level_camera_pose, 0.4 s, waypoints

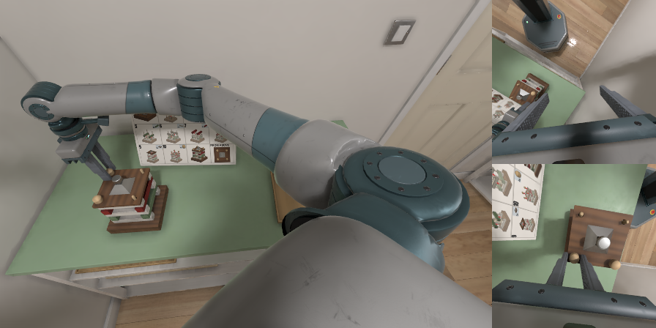R -443 527 400, 1 100 0, 9 0 -100, 31. L -565 245 66, 0 100 0, -70 0 -72, 128. Base. Head -46 50. Camera 1485, 0 77 64, 100 0 0
R389632350501600500509500400031 L359561267500600500430500428128 B500500500 E500500

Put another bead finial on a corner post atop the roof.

R390627350501600500509500400031
